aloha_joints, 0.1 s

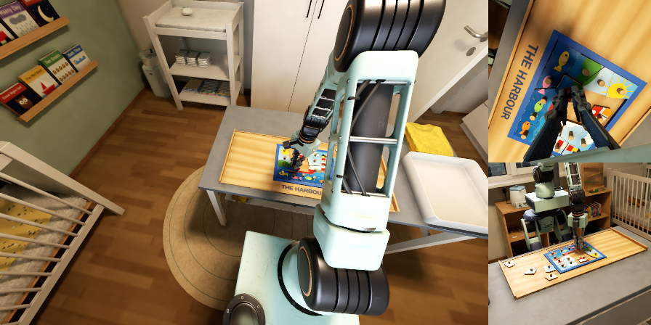R joints -8 41 -8 114 11 26 37, 471 5 50, 0 0 -100, 72 70 -1, 11. Torso joints 363. Base. Camera -11 149 727, 54 11 -83, 20 -98 0
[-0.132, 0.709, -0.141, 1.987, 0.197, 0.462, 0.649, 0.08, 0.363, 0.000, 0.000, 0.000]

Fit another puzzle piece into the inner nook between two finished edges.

[-0.129, 0.715, -0.138, 1.987, 0.196, 0.455, 0.642, 0.00, 0.363, 0.000, 0.000, 0.000]
